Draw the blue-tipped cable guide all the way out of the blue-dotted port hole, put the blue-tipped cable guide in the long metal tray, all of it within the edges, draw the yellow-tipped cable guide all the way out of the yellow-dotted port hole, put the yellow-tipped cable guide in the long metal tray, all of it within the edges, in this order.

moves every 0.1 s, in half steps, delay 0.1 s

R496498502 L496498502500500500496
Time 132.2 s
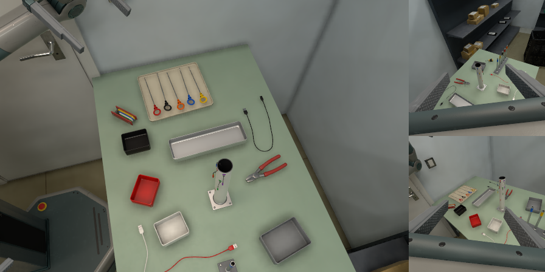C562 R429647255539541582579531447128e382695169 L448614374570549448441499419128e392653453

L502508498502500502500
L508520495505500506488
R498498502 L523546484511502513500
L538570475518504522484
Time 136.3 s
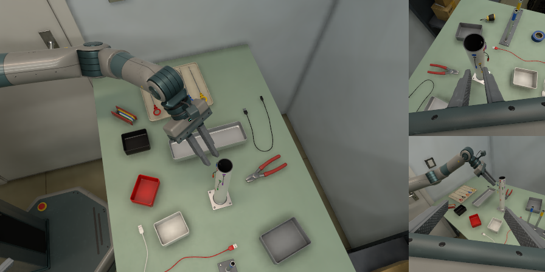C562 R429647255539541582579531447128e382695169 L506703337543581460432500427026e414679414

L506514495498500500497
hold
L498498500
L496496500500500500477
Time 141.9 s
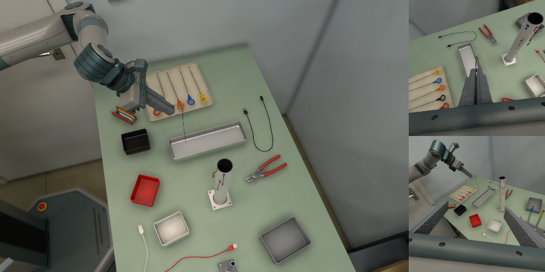C562 R429647255539541582579531447128e382695169 L475691372557582508513501401002e403666439

L476568518498480500500e491514511
L481556514498484500500
L483542513498488500500
L487530509500492500500
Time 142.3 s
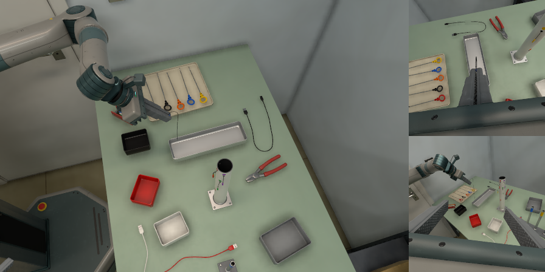C562 R429647255539541582579531447128e382695168 L471702374556582514524500403002e402668441

hold
hold
hold
hold
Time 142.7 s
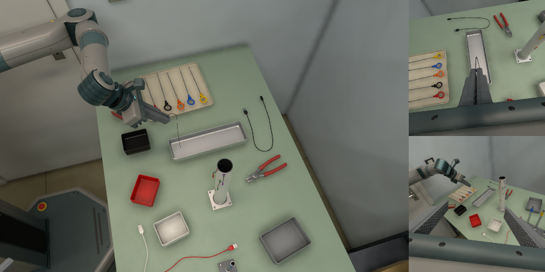C562 R429647255539541582579531447128e382695168 L470706375555582516527500404002e401670441

hold
hold
hold
hold
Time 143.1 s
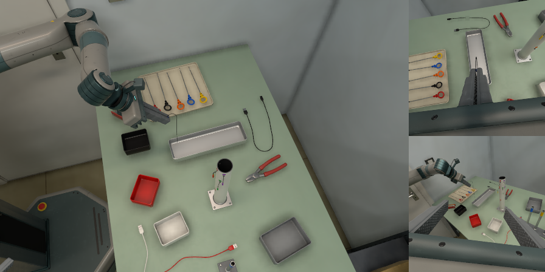C562 R429647255539541582579531447128e382695168 L470706375555582516527500404002e401670441

hold
L498502502
L498514502
L502530502
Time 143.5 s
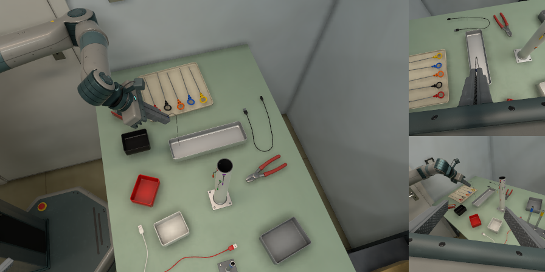C562 R429647255539541582579531447128e382695168 L470706375555582516527500404002e401671441

L508548505
L520560506
L537562511
L557558517
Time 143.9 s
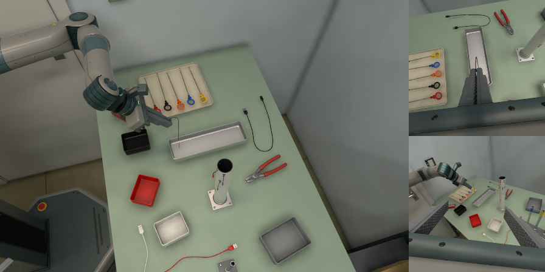C562 R429647255539541582579531447128e382695168 L472715376555582516527500404002e400676441

L572550522
L580548525
L586550528
L590554528
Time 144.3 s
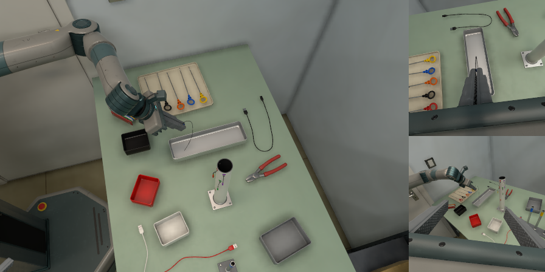C562 R429647255539541582579531447128e382695168 L483723379554582516527500404002e401680439

L590562528e515520469
L586568526
L580572525
L574574523
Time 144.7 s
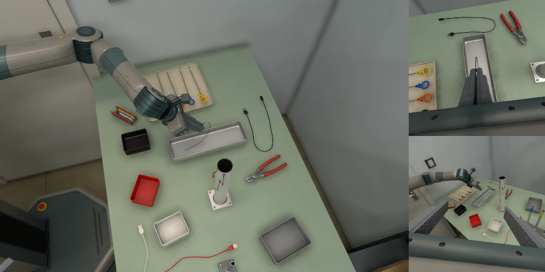C562 R429647255539541582579531447128e382695168 L499734384554582516527500404002e403683434

L565574520
L555572517
L541564514
L531556513
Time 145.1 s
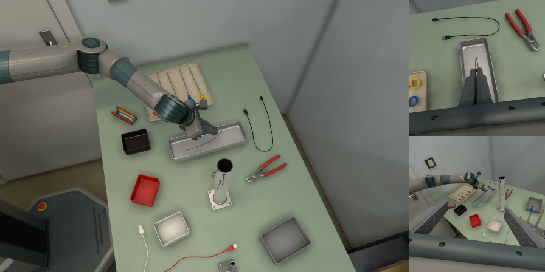C562 R429647255539541582579531447128e382695168 L512749387555582516527500404002e406690426

L523548508
L519542508
L516538505
L514532505500500500517
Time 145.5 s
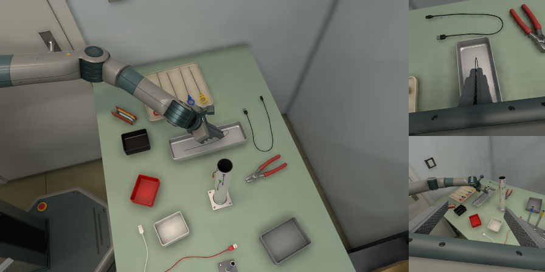C562 R429647255539541582579531447128e382695168 L517758389555582516527500404002e407693421

L508520505
hold
hold
hold
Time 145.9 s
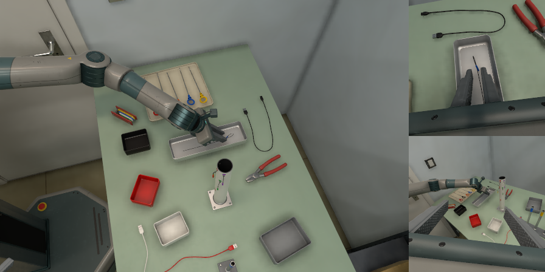C562 R429647255539541582579531447128e382695168 L519762389555582516527500404019e407694419

hold
hold
hold
hold
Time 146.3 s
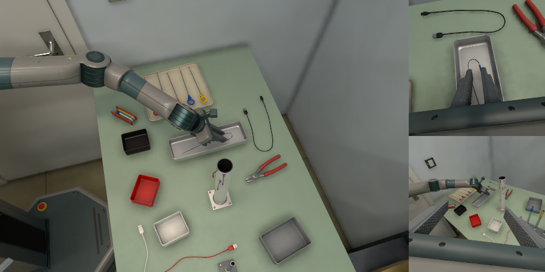C562 R429647255539541582579531447128e382695168 L519762389555582516527500404019e407694419

L498484502
L498466500
L498436500498502498500
L496412496498504498500
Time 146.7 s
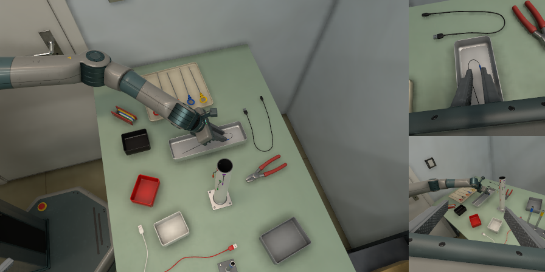C562 R429647255539541582579531447128e382695168 L519760389555582516527500404019e407694420

L493392489498512500500
L490384477500520500504
L482384458500528500500
L473390441500532498504
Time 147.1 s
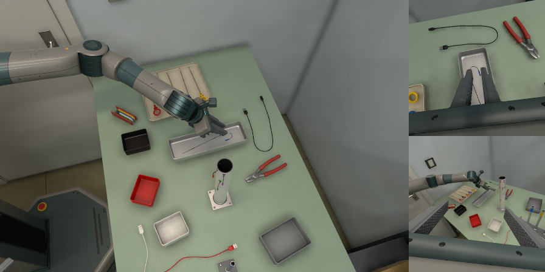C562 R429647255539541582579531447128e382695168 L518743387556582512521499402021e408686425

L464398429498532498500e502452518
L459406418498530498500e505452510
L455414412498526500500
L454422408500524500504
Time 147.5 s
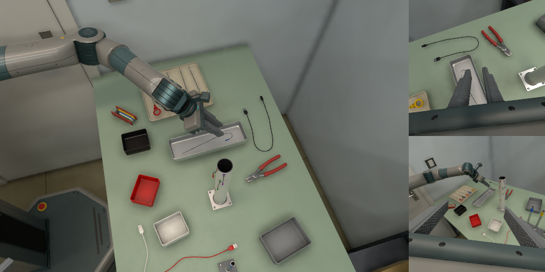C562 R429647255539541582579531447128e382695169 L513725376559581501503499400025e408677429

L452426405500522500500
L450428403500520500500
L446432401500520500500
L447436399500520500500
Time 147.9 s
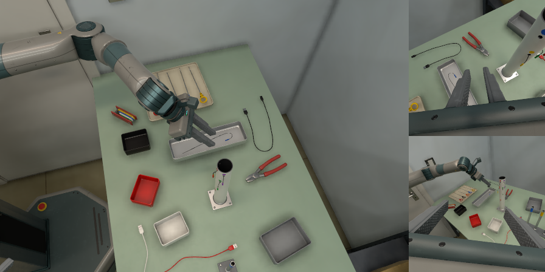C562 R429647255539541582579531447128e382695168 L505712359559581493489499401029e410670427

L450442403500520500500
L455450412500518500503
L468466435500516500500
L480482456500514500500
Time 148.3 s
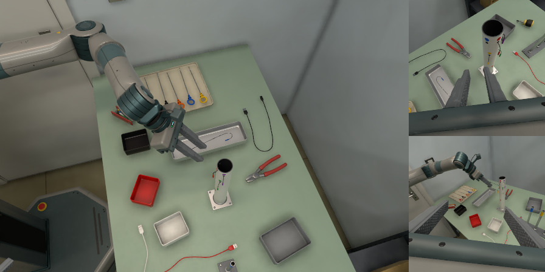C562 R429647255539541582579531447128e382695168 L497702342558581487478500403032e413665421

L490494481
hold
hold
hold
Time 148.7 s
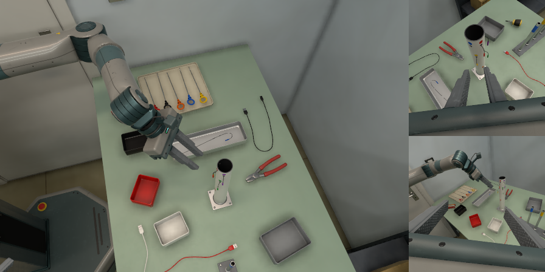C562 R429647255539541582579531447128e382695168 L495700336557581483472500404032e414664419

L502506500
L506516499500502502496
L514534497
L519548494
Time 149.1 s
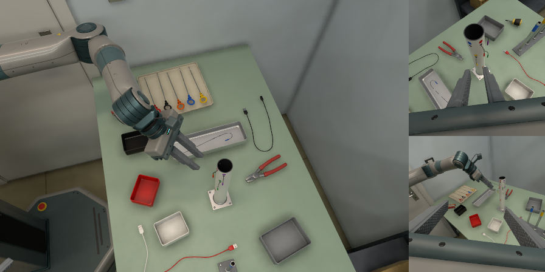C562 R428647255539541582579531447128e382695168 L496702336556581483471500404028e414665419

L525562492
L529566492498500500496
L531562493
L529554492
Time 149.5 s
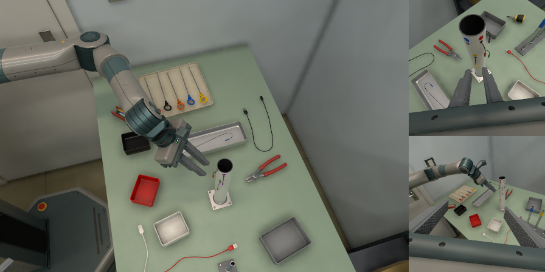C562 R429647255539541582579531447128e382695168 L501713334555581482471499404024e415670416

L523540494500500498500
L516530495
hold
hold
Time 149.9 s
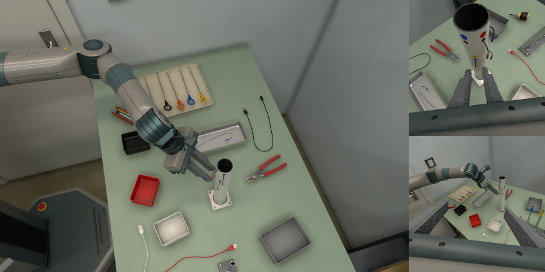C562 R429647255539541582579531447128e382695168 L505720333556581482471499404024e416675412

hold
L498498500500500500476
hold
hold
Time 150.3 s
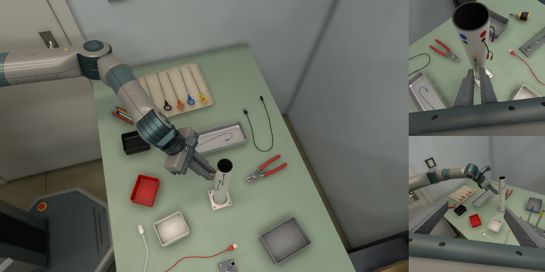C562 R429647255539541582579531447128e382695168 L506721333556581482471499404002e416676412

L498498502
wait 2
L496496502
L494484505
L489468507500502498500
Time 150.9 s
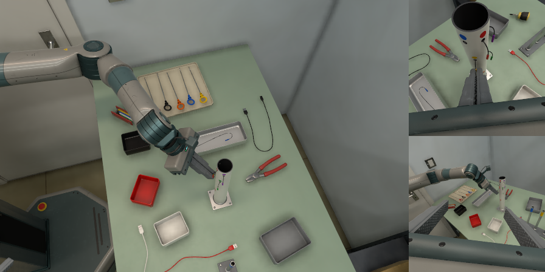C562 R429647255539541582579531447128e382695168 L505721333556581482471499404002e416676412

L483446511
L477430512502504498500
L475422514502504500500
L473422514500506502500
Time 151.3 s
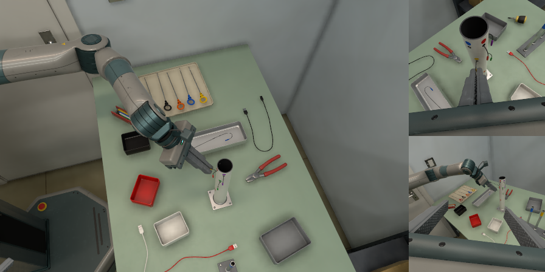C562 R429647255539541582579531447128e382695168 L503711335556581482469500405002e415672414

L473422514500506502500
L473420516500506502500
L468416519500506500500
L464412521500506500500
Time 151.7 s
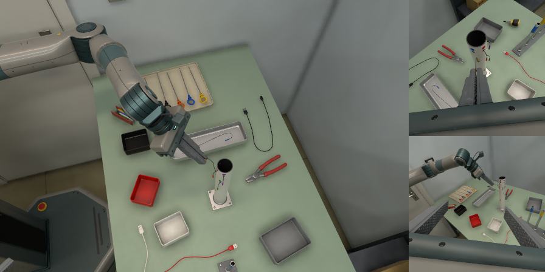C562 R429647255539541582579531447128e382695168 L498696337555581480466500406002e414662419

L460408523500506500500
L458406524500508502500
L458406524500508502500e486444527
L458406526500508502500e484440527
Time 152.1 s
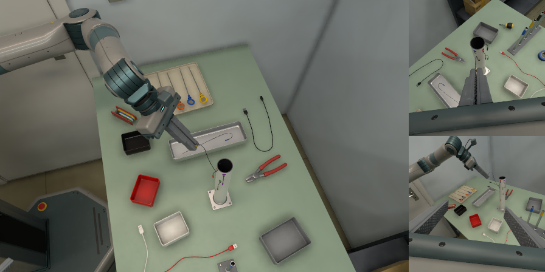C562 R429647255539541582579531447128e382695168 L492682341554581478462500407002e413656423

L456408524500508502500e484444523
L456408524
L456408526502506500500
L458412524502506500500
